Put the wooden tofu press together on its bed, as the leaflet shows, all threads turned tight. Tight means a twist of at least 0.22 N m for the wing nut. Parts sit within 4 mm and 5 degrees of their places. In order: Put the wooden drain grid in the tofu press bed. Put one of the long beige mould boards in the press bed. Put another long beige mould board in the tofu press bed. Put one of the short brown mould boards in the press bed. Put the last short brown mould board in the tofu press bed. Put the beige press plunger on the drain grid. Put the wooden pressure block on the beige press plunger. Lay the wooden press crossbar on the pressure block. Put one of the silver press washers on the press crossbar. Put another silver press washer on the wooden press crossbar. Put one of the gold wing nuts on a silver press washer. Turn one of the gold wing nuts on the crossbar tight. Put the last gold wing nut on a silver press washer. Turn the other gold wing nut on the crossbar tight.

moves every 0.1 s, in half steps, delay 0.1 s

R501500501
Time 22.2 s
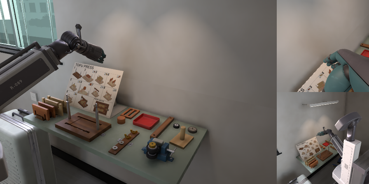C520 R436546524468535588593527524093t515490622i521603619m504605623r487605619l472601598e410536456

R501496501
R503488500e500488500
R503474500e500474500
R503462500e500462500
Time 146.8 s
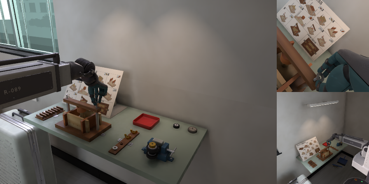C520 R446598479500600500526500596015t514532621i524564623m506562622r492529564l483531557e431548430

R501504501
R501506501
R501506499
R501504499
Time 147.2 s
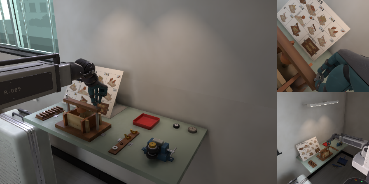C520 R446599479500600500526500596016t515532622i524564623m506562622r492529564l483531557e431549430

hold
hold
R503508500
R503516500
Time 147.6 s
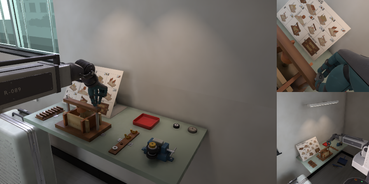C520 R446600479500600500526500596016t515532622i524564623m506562622r492529564l483531557e431549430

R503518500
R501516501
R501510501
hold
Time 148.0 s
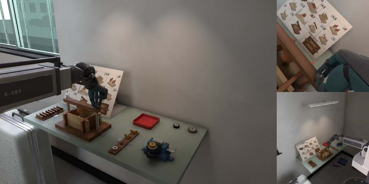C520 R446604479500600500526500596016t515532622i524564623m506562622r492529564l483531557e431552430

hold
Rt500504499i499497499m500499499r500500499
Rt500499500i500499500m500499500r500500501l501500500
Ri500501500m500501500r499500500l499500500
Rt500499500m500501500r500500499l499500500
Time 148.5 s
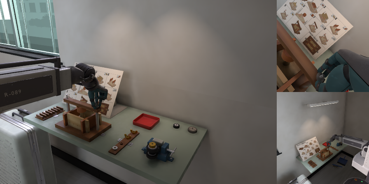C520 R446604479500600500526500596017t515531622i524564623m506562622r493529565l483531557e431552430

Ri500501500m500502500r500500499l500500501
Rt500499500i500502500l501500500
Rt500495500i500507500m500505500r500500501l501500501
Rt500493500i500508499m500507500r499501507l500500506
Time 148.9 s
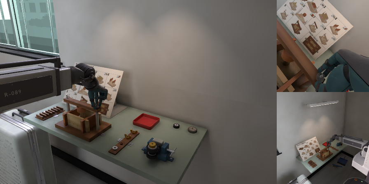C520 R446604479500600500526500596020t515530622i524566623m506564622r492529564l483531557e431552430

Ri500505499m500507500r499501506l500499507
Rl499501507
Rr500501503l500500504
Rr500501503
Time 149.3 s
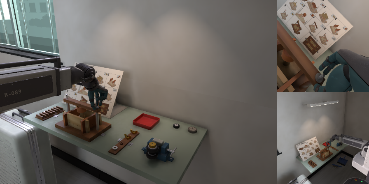C520 R446604479500600500526500596033t515523622i524572622m506572622r492530571l482531563e431552430

Rr500501503l500501502
Rr500501503l500501503
Rr500501503
Rr500500504l500501505
hold
R503486500
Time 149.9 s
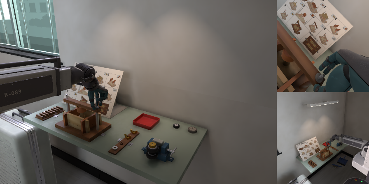C520 R446604479500600500526500596034t515523622i524572622m506572622r492531578l482532569e431552430

R503458500
R507432493
R514410483500494500500
R528412465501486501500
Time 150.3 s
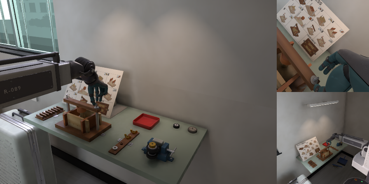C520 R447593478500600500526500597034t515523622i524572622m506572622r492531579l482532570e432541428

R546430442500476503500
R560464423499468501500
R567500416500466500500
R561538422500468500500
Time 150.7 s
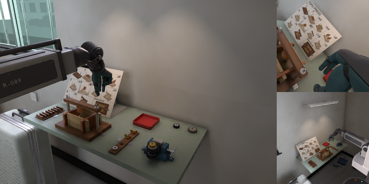C520 R457580465500600500507500600034t515523622i524572622m506572622r492531579l482532570e446534415

R549572436499472501500
R542590448499478501500
R539596454499480499500
R535598458499482499500
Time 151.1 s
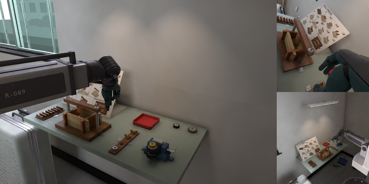C520 R467596451499600500487499599034t515523622i524572622m506572622r492531579l482532570e458548406

R528602465499486501500
R522604474499490501500
R516604482499492499500
R509590489
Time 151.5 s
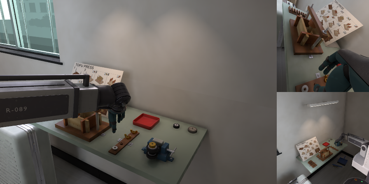C520 R473619444499600500477499597034t515523622i524572622m506572622r492531579l482532570e465567403

R504568496
R501540499
R501516501500500500500
hold
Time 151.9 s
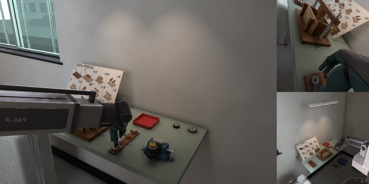C520 R474632443499600500476500597034t515523622i524572622m506572622r492531579l482532570e465575402

hold
hold
hold
R501514501
R501526501
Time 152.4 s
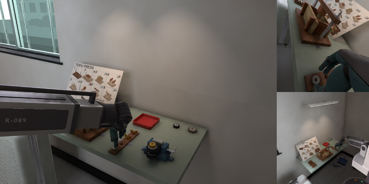C520 R474633443499600500476500597034t515523622i524572622m506572622r492531579l482532570e465576403

R501530501
R501526501
R501516501
hold
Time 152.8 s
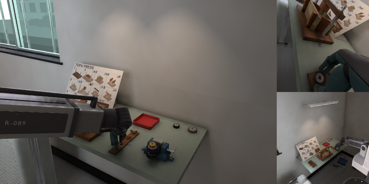C520 R474639443499600500476500597034t515523622i524572622m506572622r492531579l482532570e466581403

hold
Rt500501500i500501500
Rt500505500i500498500m501496500
Rt500508500i500494500m501493500
Rt500510500i500491500m500490500
Rt500504500i500491500m500496500
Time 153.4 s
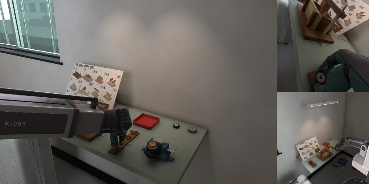C520 R474639443499600500476500597024t515528622i524569623m507567622r492531579l482532570e466581403

Rt500503500i500498500m500496500
Rt500500499i499501500m500499500
Rt501506498i499501500m500498499r500500498l501500500
Rt501510496i499497499m500496498r500499496l501499497
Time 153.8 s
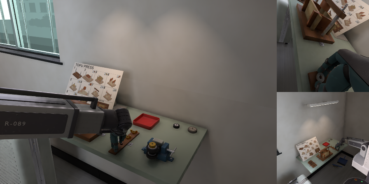C520 R474639443499600500476500597019t515530622i524565623m506564623r492531579l482532570e466581403

Rt501508498l502499496
Rr500499496
Rr500499496l502499496
Rr500499496l501499496
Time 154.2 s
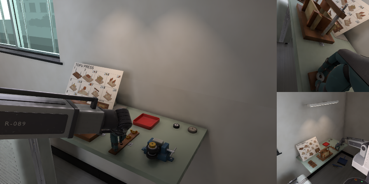C520 R474639443499600500476500597016t515532621i524565622m507563622r492530575l483531566e466581403

Rr500499496l501499496
Rr500499496l501499496
R500494500r500499496
R497468503r500499496l500500498
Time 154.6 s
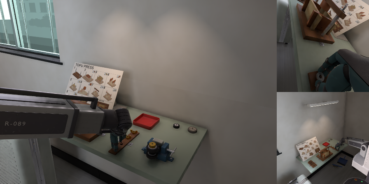C520 R474639443499600500476500597016t515532621i524565622m507563622r492529570l484530561e466580403

R491440511
R471420528r500500496l500501499
R451408544
R441408554500500500500t501508497i499496499m499496499l500501499
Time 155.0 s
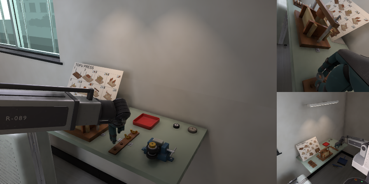C520 R469624447499600500475500597016t515532621i524565622m507563622r492528567l483530559e460566407

R438412560t501509497i499495499r500500497l500501499
R437414561t501510497m499495499
R435414562
R434416564r499501498
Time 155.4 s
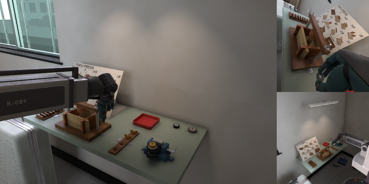C520 R455604460500600499475501597015t515533621i523565622m506563622r492528565l483531557e447550417

R431422567t500509497i500494499
R424436571
R418452576
R415472579
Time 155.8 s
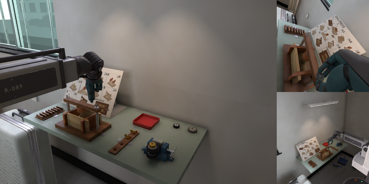C520 R438588475500600499476501597015t515533621i524565623m506563623r492529564l483531557e434539430

R413488583
R412504585
R411516583
R414524580
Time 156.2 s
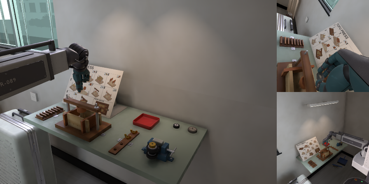C520 R418587494500600499475501597015t515533621i524565623m506563623r492529564l483531557e419538447

R421528573
R448534550
R478540524
R496530507
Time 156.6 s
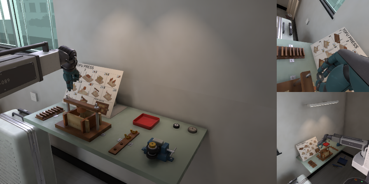C520 R404593507500600499475501597015t515533621i524565623m506563623r492529564l483531557e409544457

R500516500
hold
hold
hold
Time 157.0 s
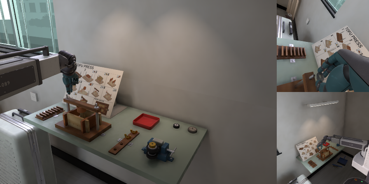C520 R403596507499600500475500597015t515533621i524565623m506563623r492529564l483531557e409546457

R497504500
R490508498
R489510497
R490508496
hold
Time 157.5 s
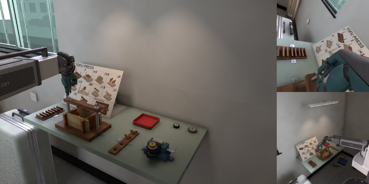C520 R401598507500600500475500597015t515533621i524565623m506563623r492529564l483531557e406548456

R501502499
hold
Rt501508498i498494499m500495498r500500498l501500500
hold
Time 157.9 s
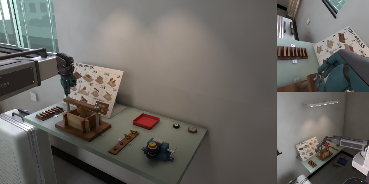C520 R400599507499600500475500597015t515533621i524565623m506563623r492529564l483531557e406548456

hold
R500502500t501510497i499493499m500494498
R500506500
R503506500
